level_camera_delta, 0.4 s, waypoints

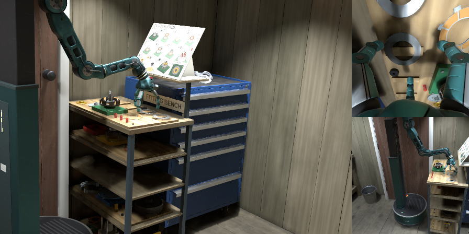R -137 507 2259, 0 100 0, -98 0 -20, 127, tips 0 -71 153, 62 36 153, -62 36 153. Base. Camera 1395, 1 24 97, 100 -6 0

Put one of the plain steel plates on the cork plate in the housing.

R519501504500500500482t500510500i491495500m508495500 B500500500
